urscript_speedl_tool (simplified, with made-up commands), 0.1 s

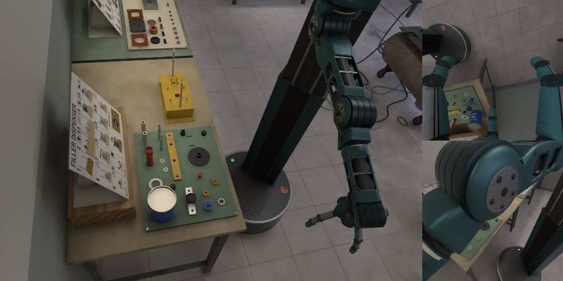R 512 890 367, 0 100 0, -52 0 -86, 148, tips 0 -84 153, 73 42 153, -73 42 153. Base. Camera 1974, 11 80 59, 99 -13 0

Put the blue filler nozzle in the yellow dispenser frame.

speedl(in_tool([0.000, 0.011, 0.011, 0.00, 0.00, 0.00]), a=5)
rq_move(0)
set_thumb([0.000, 0.000, 0.000])
set_index([0.000, 0.000, 0.000])
set_middle([0.000, 0.000, 0.000])
set_base([0.000, 0.000, 0.00])
